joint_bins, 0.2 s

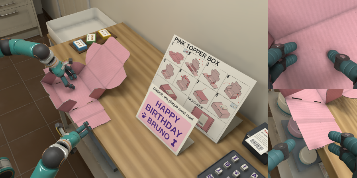R joints 21 38 26 131 75 -75 32, 468 -257 35, 63 61 -49, 77 -38 52, 53, tips 0 -37 145, 12 34 146, -12 34 146. L joints 89 43 -48 105 54 -93 134, 576 49 22, 43 -13 -89, -44 -90 -8, 50, tips 0 34 145, 12 -33 146, -12 -33 146. Torso joints 389. Base. Camera 282 -934 912, 41 60 -69, 83 -56 0

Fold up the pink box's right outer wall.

122 112 118 130 96 148 117 88 128 131 128 128 125 127 128 127 128 128 128 128 128 128 128 128 116 128 128 128 128 128 128 128 128 128 128 128 128 128
